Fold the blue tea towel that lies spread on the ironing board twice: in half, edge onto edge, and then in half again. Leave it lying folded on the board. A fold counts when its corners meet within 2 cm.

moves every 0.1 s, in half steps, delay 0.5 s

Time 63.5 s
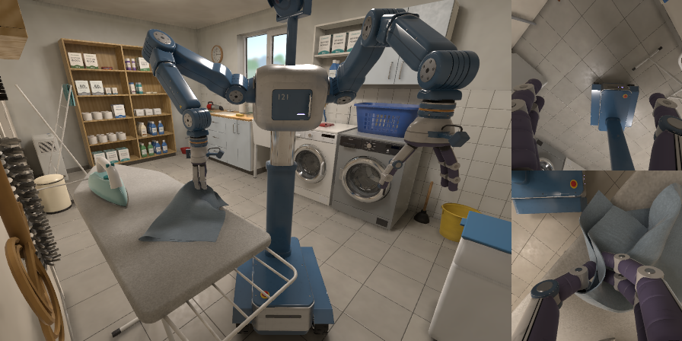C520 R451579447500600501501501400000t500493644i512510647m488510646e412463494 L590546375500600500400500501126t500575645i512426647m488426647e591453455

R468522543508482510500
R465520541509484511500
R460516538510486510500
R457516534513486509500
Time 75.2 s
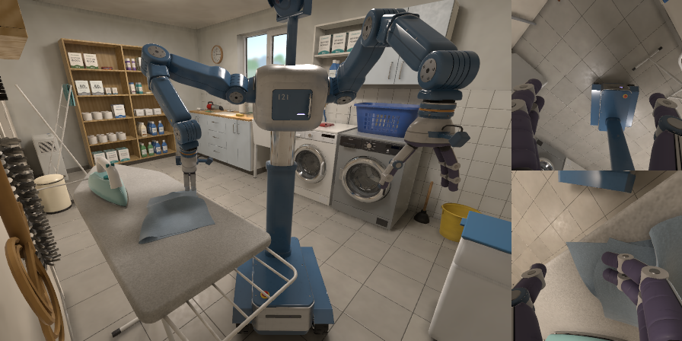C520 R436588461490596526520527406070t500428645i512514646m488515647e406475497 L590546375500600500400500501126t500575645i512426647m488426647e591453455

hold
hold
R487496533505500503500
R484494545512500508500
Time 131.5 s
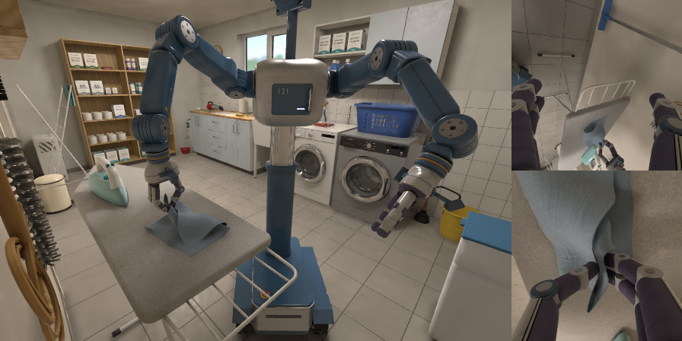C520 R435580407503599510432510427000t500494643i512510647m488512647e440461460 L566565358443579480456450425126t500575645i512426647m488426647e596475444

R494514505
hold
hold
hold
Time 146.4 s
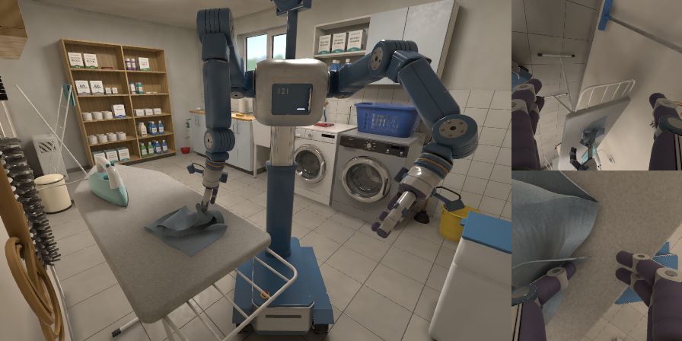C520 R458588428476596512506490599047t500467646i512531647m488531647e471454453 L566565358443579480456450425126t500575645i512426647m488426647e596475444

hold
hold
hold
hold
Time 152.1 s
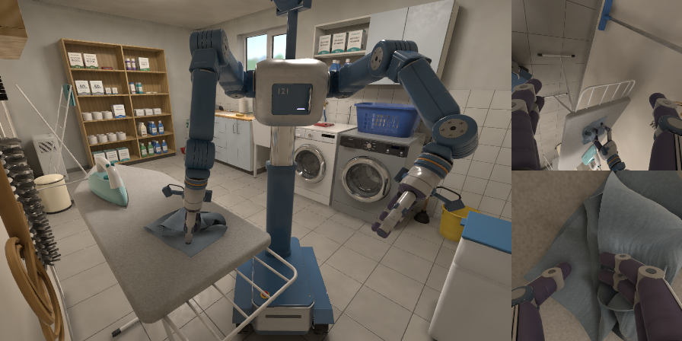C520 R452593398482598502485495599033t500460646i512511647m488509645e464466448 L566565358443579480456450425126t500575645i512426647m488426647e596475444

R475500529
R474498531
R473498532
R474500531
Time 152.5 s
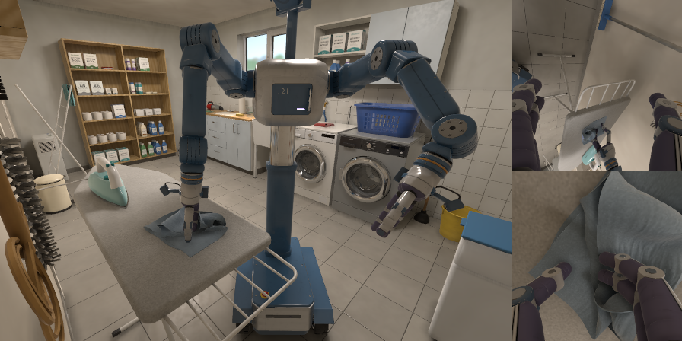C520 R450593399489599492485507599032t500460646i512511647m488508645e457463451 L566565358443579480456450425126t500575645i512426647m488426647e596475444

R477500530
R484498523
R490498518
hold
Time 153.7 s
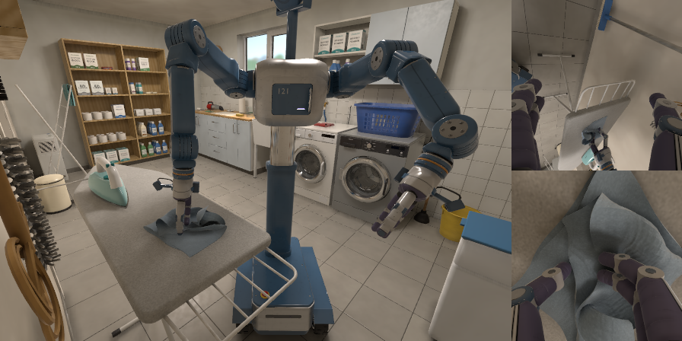C520 R443593407490599491485507599032t500460646i512510646m488507645e448462455 L566565358443579480456450425126t500575645i512426647m488426647e596475444

hold
hold
hold
hold
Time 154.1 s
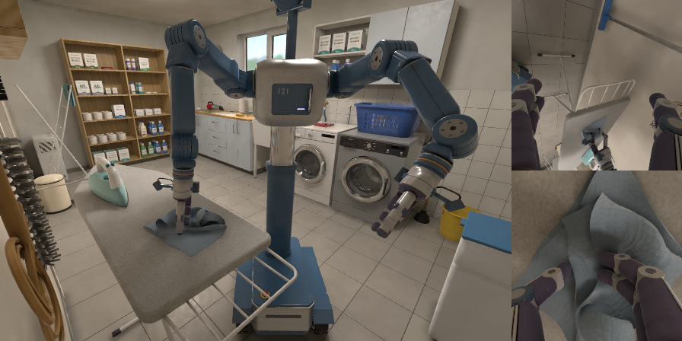C520 R443593407490599491485507599032t500460646i512510646m488507645e448462455 L566565358443579480456450425126t500575645i512426647m488426647e596475444

hold
hold
Rt500492500
hold
Rt500493500
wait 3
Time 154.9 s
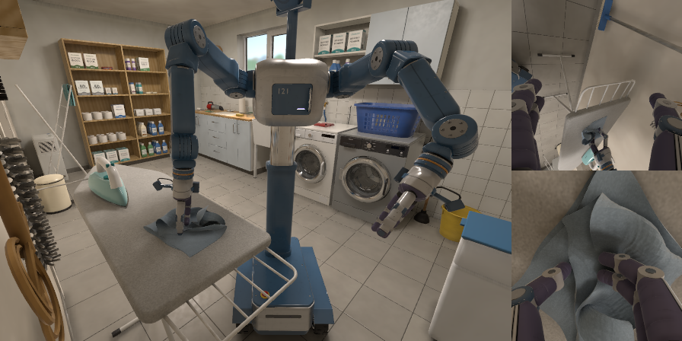C520 R443593407490599491485507599032t500460646i512510646m488507645e448462455 L566565358443579480456450425126t500575645i512426647m488426647e596475444

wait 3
R494500508505500503500
R495500507511500505500
R497500505515500506500
R498500506515500503500
R498500506509500501500
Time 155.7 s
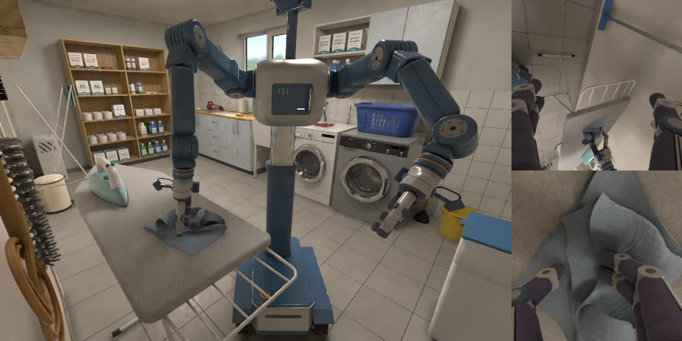C520 R443593407490599491485507599040t500452646i512510646m488507645e448462455 L566565358443579480456450425126t500575645i512426647m488426647e596475444

hold
hold
R496498509501502503500
hold
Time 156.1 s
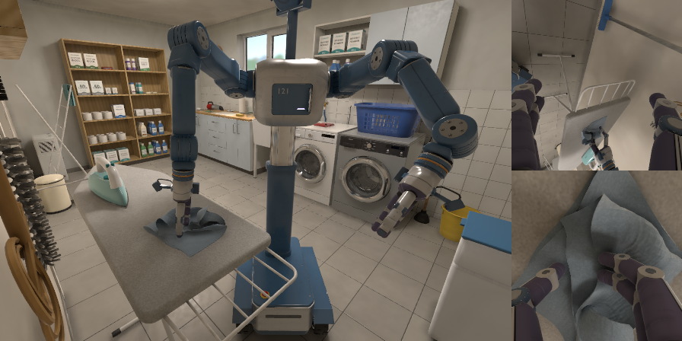C520 R443593407488599499485499599040t500452646i512511647m488507645e452464453 L566565358443579480456450425126t500575645i512426647m488426647e596475444

R495500507
hold
hold
Rt500518500i500497500m500500502
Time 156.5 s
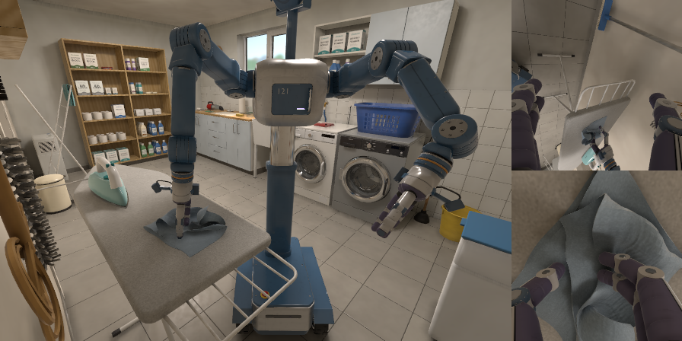C520 R443593407488599502485496599040t500452646i512511647m488508645e452464452 L565565358443579480456450425126t500575645i512426647m488426647e596475444

Rt500516502
Rt500520500
Rt500518499
Rt500519498
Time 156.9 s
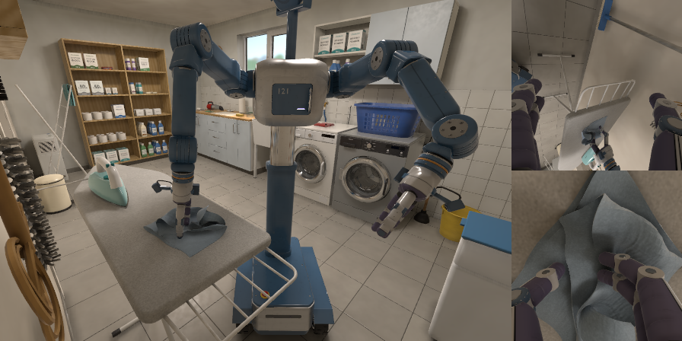C520 R443593407488599502485496599040t500452646i512511647m488508645e452464452 L566565358443579480456450425126t500575645i512426647m488426647e596475444

Rt500518497
Rt500517497
Rt500517496
Rt500514496
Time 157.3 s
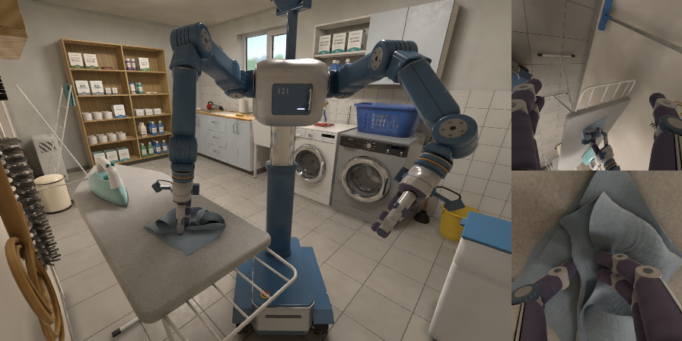C520 R443593407488599502485496599020t500471647i512508647m488507646e452464452 L566565358443579480456450425126t500575645i512426647m488426647e596475444

hold
hold
hold
hold
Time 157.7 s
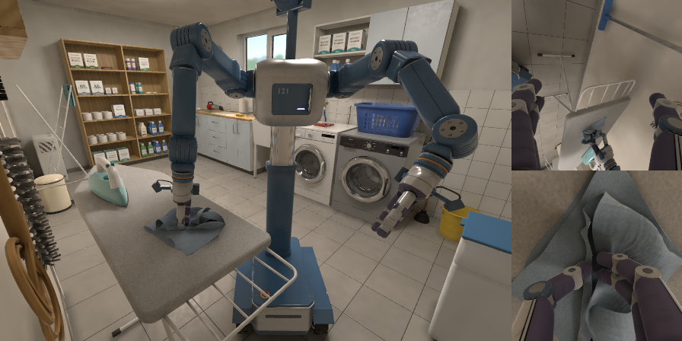C520 R443593407488599502485496599000t500490644i512508647m488507646e452464452 L566565358443579480456450425126t500575645i512426647m488426647e596475444

hold
hold
hold
hold
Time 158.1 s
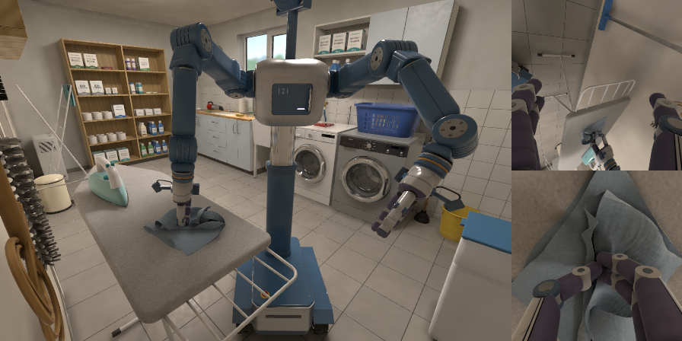C520 R443593407488599502485496599000t500498642i512508647m488507646e452464452 L566565358443579480456450425126t500575645i512426647m488426647e596475444

hold
hold
hold
R495488507
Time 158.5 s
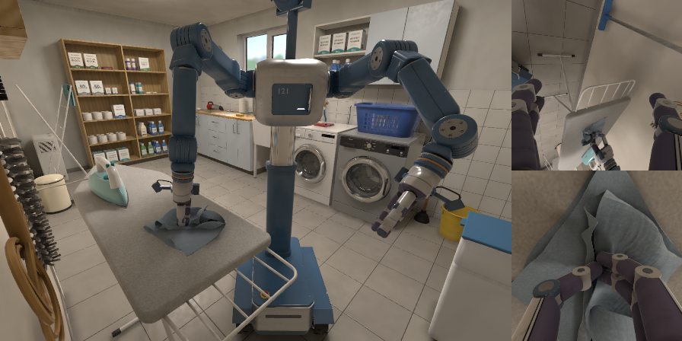C520 R443593407488599502485496599000t500498642i512508647m488507646e452464452 L566565358443579480456450425126t500575645i512426647m488426647e596475444

R495474507
R495466507
R495466507
R495476507
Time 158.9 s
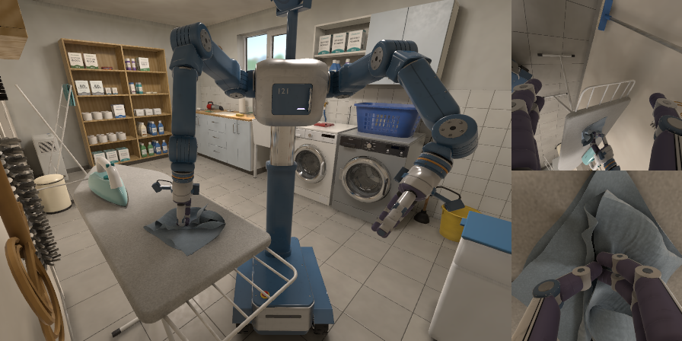C520 R443593407488599502485496599000t500498642i512508647m488507646e452464452 L566565358443579480456450425126t500575645i512426647m488426647e596475444

hold
hold
hold
hold
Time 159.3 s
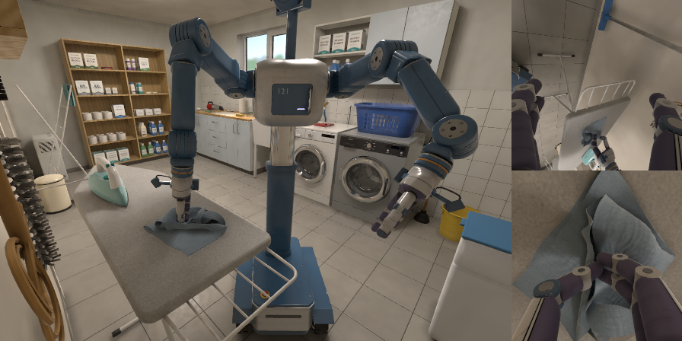C520 R443587407488599502485496599000t500498642i512508647m488508647e452460454 L565565358443579480456450425126t500575645i512426647m488426647e596475444

hold
R487488501498504499500t500489504i500503500m500504500
R477478494497508498500t500477504i500515500m500514500
R471472490494510498500i500515500m500516500
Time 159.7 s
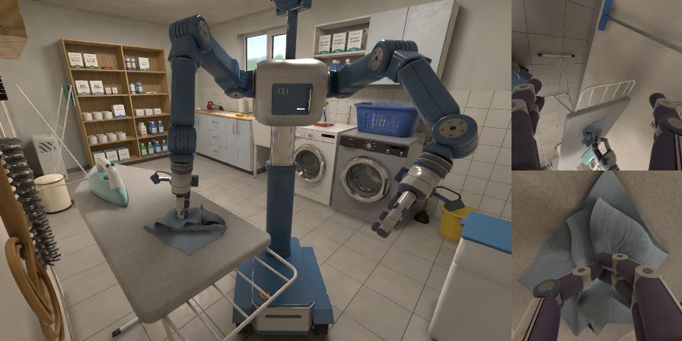C520 R443586407488599502485496599000t500498642i512508647m488508647e452459455 L566565358443579480456450425126t500575645i512426647m488426647e596475444

R471476492496510499500
R482482498i500506500
R492492504m500502500
R495496507500502500500
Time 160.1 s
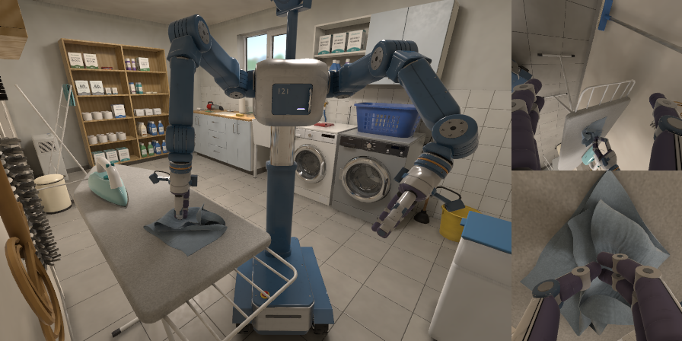C520 R442585405489599501487497599005t500490644i512511647m488511647e450459456 L566565358443579480456450425126t500575645i512426647m488426647e596475444

hold
hold
hold
Rt500488500i500491500m500490500
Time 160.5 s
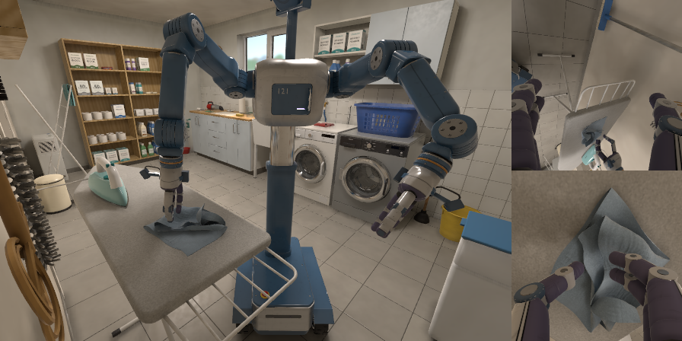C520 R438581403490600500492499600031t500475646i512523647m488524647e447458458 L565565358443579480456450425126t500575645i512426647m488426647e596475444

hold
Ri500490500m500490500
Rt500495500i500493500m500493500
hold
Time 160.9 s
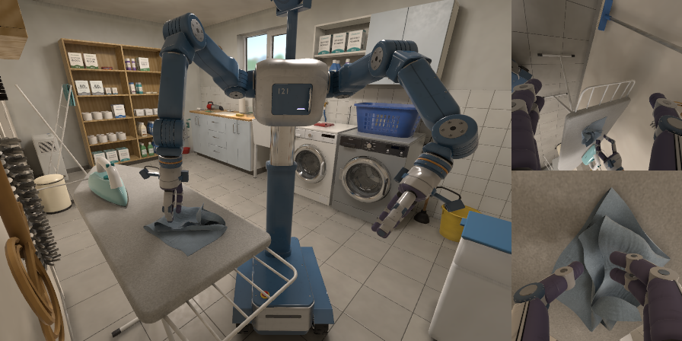C520 R438582403491600500492499600031t500475646i512524647m488524647e446458458 L565565358443579480456450425126t500575645i512426647m488426647e596475444

hold
hold
hold
hold
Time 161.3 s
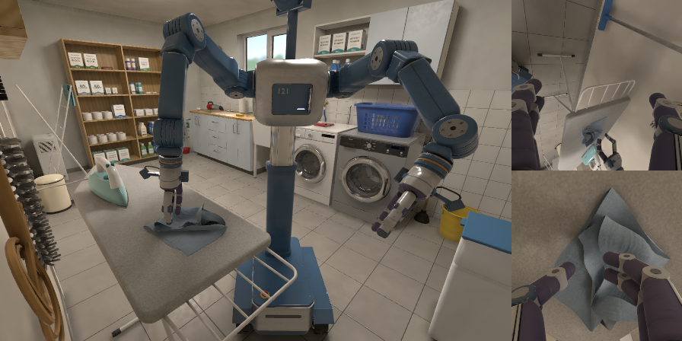C520 R438582403491600500492499600033t500464646i512514647m488513647e446458458 L566565358443579480456450425126t500575645i512426647m488426647e596475444

R497508501508492503500
R497518493515482503500
R498526489519478501500
R498526492516480501500
R497524501510488500500
R496522509
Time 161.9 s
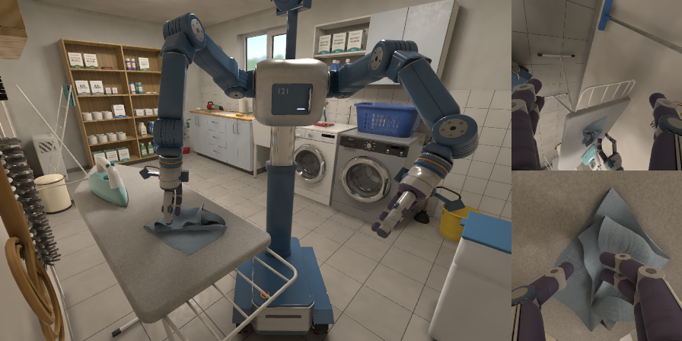C520 R438582403490600501490498599031t500463646i512512647m488511647e447459457 L565565358443579480456450425126t500575645i512426647m488426647e596475444

R494520513
R495516511
R497510508
hold
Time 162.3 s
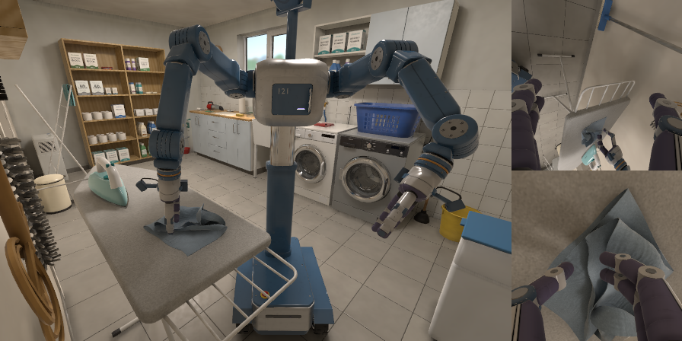C520 R438588400489599511477487596031t500463646i512512647m488511647e452467451 L566565357443579480456450425126t500575645i512426647m488426647e596475444

hold
R495496507
hold
hold
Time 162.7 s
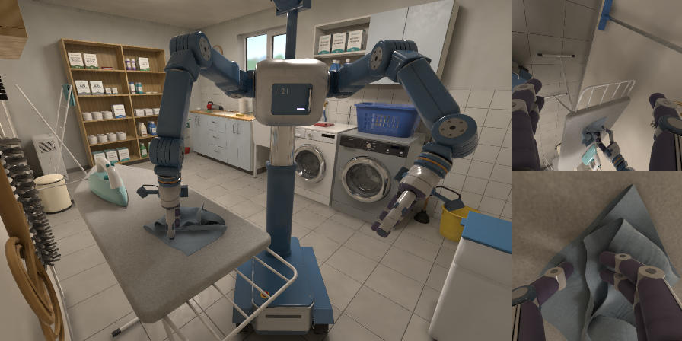C520 R438592401490599511477487596031t500463646i512512647m488511647e452470450 L565565358443579480456450425126t500575645i512426647m488426647e596475444

Rt500505500i500498500m500499500
Rt500514501
Rt500517500
Rt500517499
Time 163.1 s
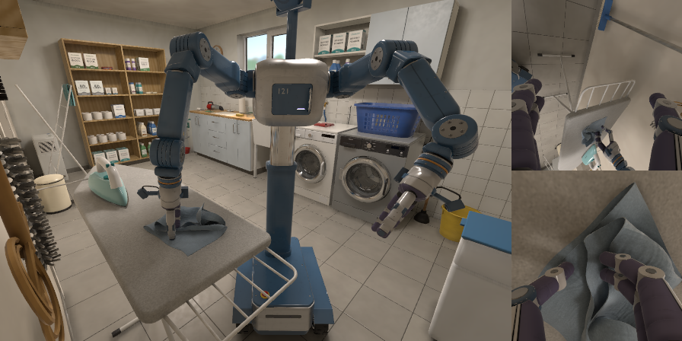C520 R438592401490599511477487596031t500463646i512512647m488511647e452470450 L566565358443579480456450425126t500575645i512426647m488426647e596475444

Rt500518497
Rt500517496
Rt500517496
Rt500511497
hold
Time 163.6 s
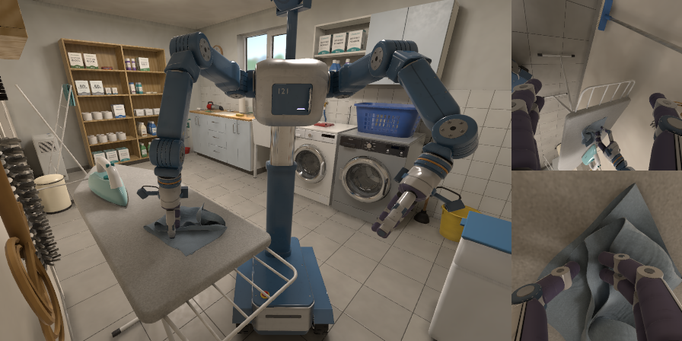C520 R438592401490599511477487596017t500476646i512510647m488510647e452470450 L566565358443579480456450425126t500575645i512426647m488426647e596475444

Rm500498499
hold
hold
hold
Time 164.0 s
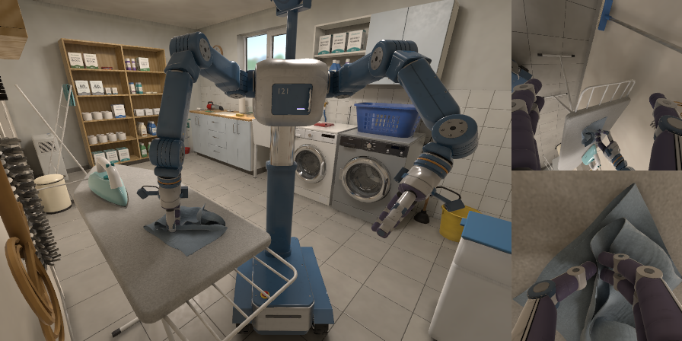C520 R438592401490599511477487596000t500494643i512510647m488511647e452470450 L566565358443579480456450425126t500575645i512426647m488426647e596475444

hold
hold
hold
hold
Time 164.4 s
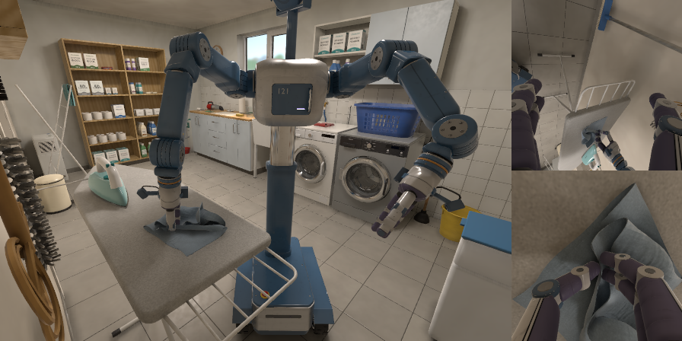C520 R438592401490599511477487596000t500496643i512512648m488512648e452470450 L566565358443579480456450425126t500575645i512426647m488426647e596475444

hold
R497494508498500503500
R502476508493504507500
R509456508488506511500
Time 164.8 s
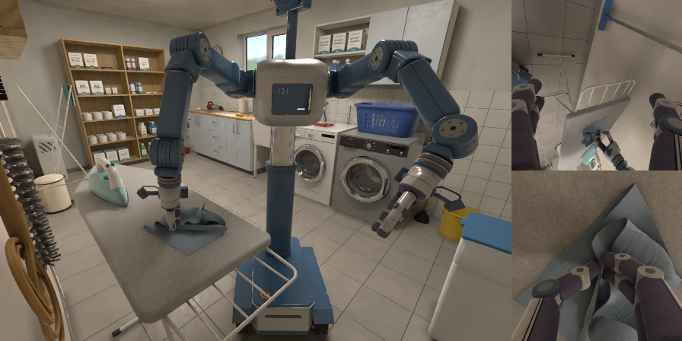C520 R438592401490599511477487596000t500496643i512512648m488512648e452470450 L566565358443579480456450425126t500575645i512426647m488426647e596475444

R515444513483508515500
R520444516480508515500
R524448519480510515500
R524452519480512515500
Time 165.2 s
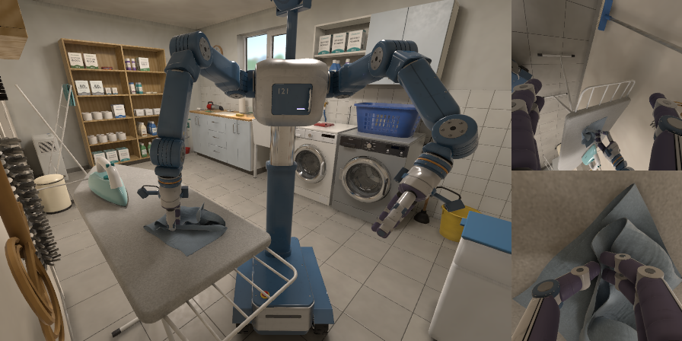C520 R438591401488599509477488597000t500496643i512512648m488512648e452468451 L565565358443579480456450425126t500575645i512426647m488426647e596475444

R527456521479514517500
R529460522480516515500
R520474516486512510500
hold
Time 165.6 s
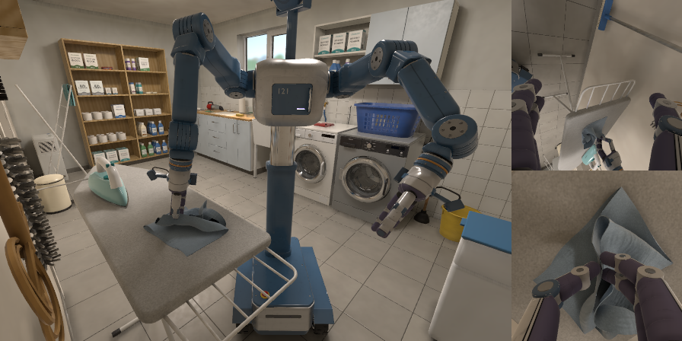C520 R443580402479598497483500599000t500496643i512512648m488512648e455455456 L566565358443579480456450425126t500575645i512426647m488426647e596475444

hold
hold
hold
hold
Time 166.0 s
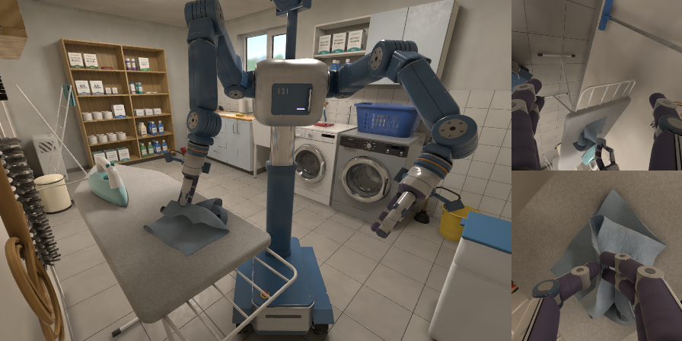C520 R448572404469594486492512599000t500496643i512512648m488513648e464446459 L566565358443579480456450425126t500575645i512426647m488426647e596475444

hold
R499498509
hold
hold
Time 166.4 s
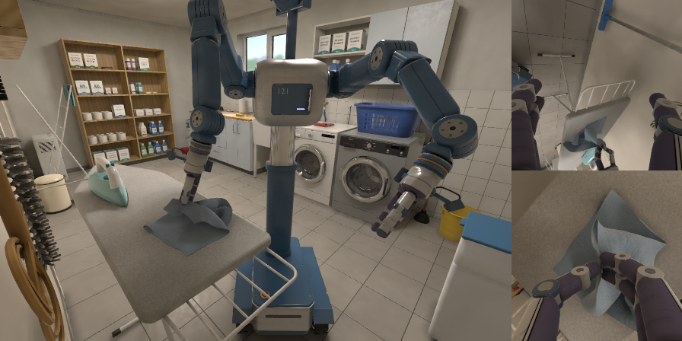C520 R448572404469594486492512599000t500496643i512512648m488513648e464446459 L565565358443580480456450425126t500575645i512426647m488426647e596475444

hold
hold
R497498512490504500500
R496496517480508501500
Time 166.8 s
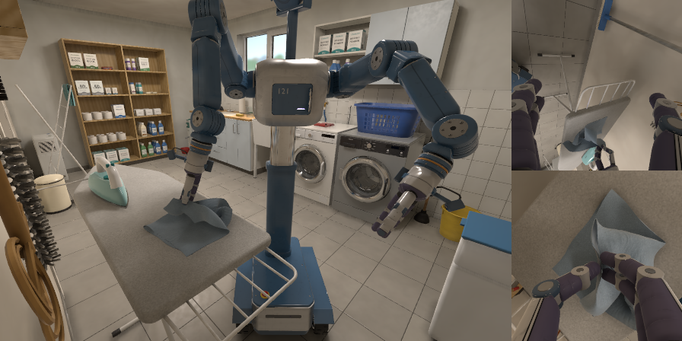C520 R449572404469594486492512599000t500496643i512512648m488513648e465446459 L566565358443579480456450425126t500575645i512426647m488426647e596475444

R496498519474510502500
R499498519473510501500
R501500520473512501500
R501502520473510501500
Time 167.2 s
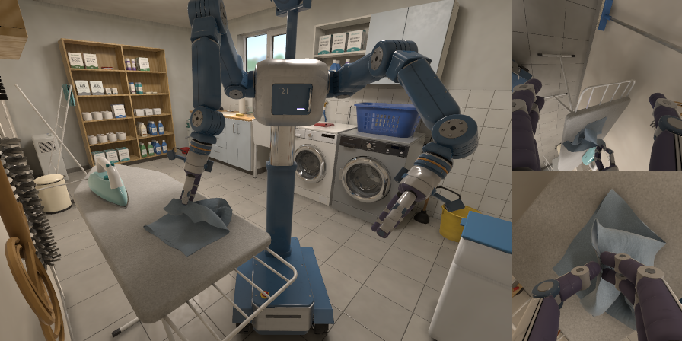C520 R449572405469594485493514599000t500496643i512512648m488513648e464446459 L566565358443579480456450425126t500575645i512426647m488426647e596475444

R500502517473510501500
R502502516473510501500
R500500510483506500500
hold
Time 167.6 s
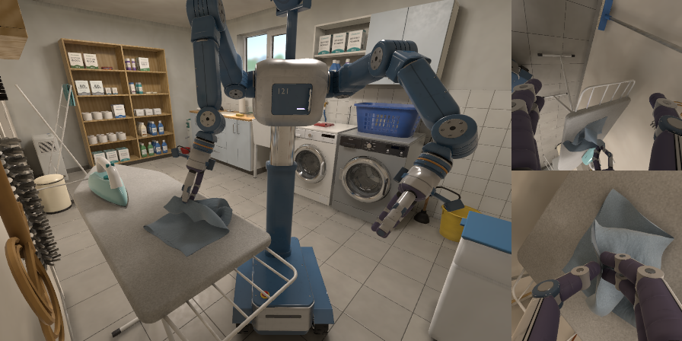C520 R449571406467589470500532595000t500496643i512512648m488513648e463444461 L565565358443579480456450425126t500575645i512426647m488426647e596475444

hold
hold
hold
hold
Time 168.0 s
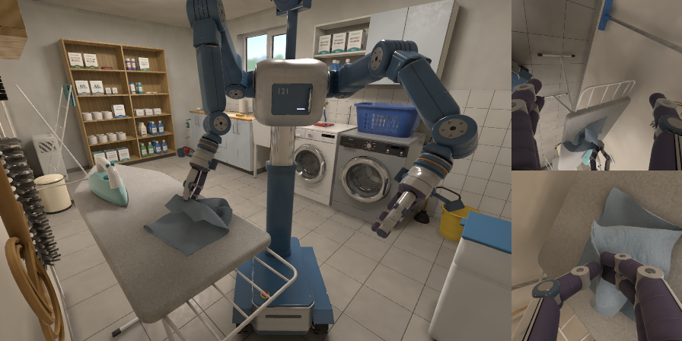C520 R449571408465583457505547588000t500496643i512512648m488513648e463444460 L565565358443579480456450425126t500575645i512426647m488426647e596475444

R497500508
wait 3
R506514519502508501500
R516526533504516501500
R523530540507520500500
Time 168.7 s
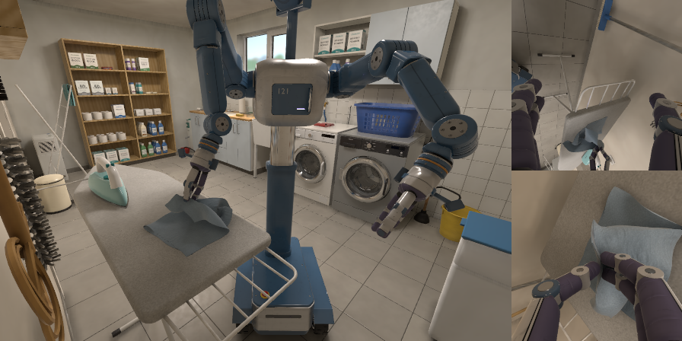C520 R449571408465583457505548588000t500496643i512512648m488513648e463444460 L566565358443579480456450425126t500575645i512426647m488426647e596475444

R525528541508522498500
R525526541508524498500
R526524544509524497500
R526520544509522497500
R527518542508522498500
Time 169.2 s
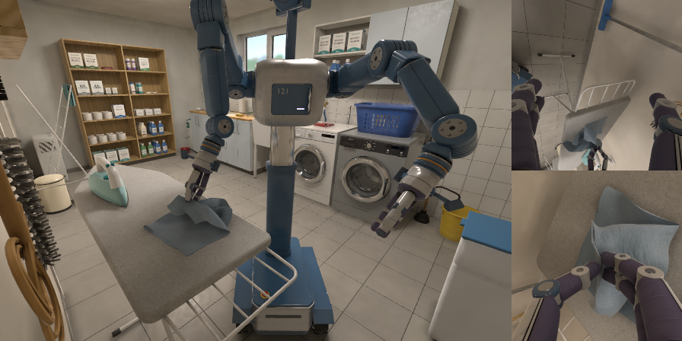C520 R451575411462584461511546588000t500496643i512512648m488513648e472446457 L565565358443579480456450425126t500575645i512426647m488426647e596475444

R517512531506514499500
hold
hold
hold
